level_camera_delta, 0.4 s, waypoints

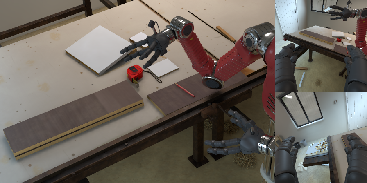R -99 993 1400, -80 15 -59, -52 32 79, 126, tips 18 -74 147, 18 74 147, -18 74 147, -18 -74 147. L 183 1085 1079, -75 20 63, 62 -12 78, 126, tips 18 74 147, 18 -74 147, -18 -74 147, -18 74 147. Camera 1365, -6 64 77, 100 9 0

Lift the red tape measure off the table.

R501507512505498498494t500507500i500493500m500493500r500507500 L499500500
